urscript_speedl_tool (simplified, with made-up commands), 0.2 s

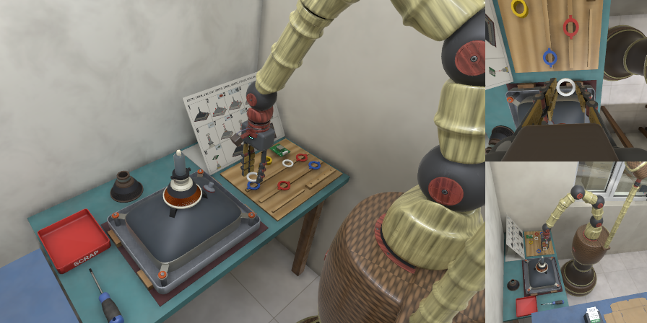R 70 697 797, 0 100 1, 67 1 -74, 41. Base. Camera 834, 3 63 77, 100 -5 0

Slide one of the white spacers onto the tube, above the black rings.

speedl(in_tool([-0.149, -0.038, -0.174, 0.00, 0.00, 0.00]), a=5)
rq_move(193)
set_base([0.000, 0.000, 0.00])
